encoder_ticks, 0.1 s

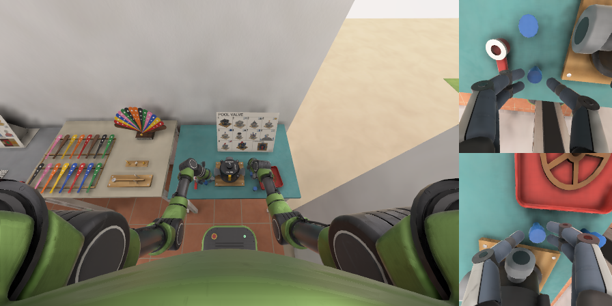R joints -7 4 66 15 -34 157, 512 -153 823, -4 -1 -100, -94 -35 4, 36, tips 0 -27 145, 12 26 147, -12 26 146. L joints -1 1 73 38 -77 81, 447 155 842, 0 5 -100, 1 -100 -5, 35, tips 0 27 145, 12 -25 146, -12 -25 146. Torso joints 830. Base. Head 0 60. Camera 100 0 1819, 50 0 -87, 0 -100 0
1969,2097,2796,2221,1661,3830,36,0,-27,145,12,26,147,-12,26,146,2037,2064,2877,2486,1173,2974,35,0,27,145,12,-25,146,-12,-25,146,830,0,0,2048,2047,2731

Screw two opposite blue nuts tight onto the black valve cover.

1969,2097,2796,2221,1661,3830,36,0,-27,146,12,27,147,-12,26,146,2037,2080,2820,2493,1206,2946,29,0,25,145,12,-23,146,-12,-23,146,830,0,0,2048,2046,2732
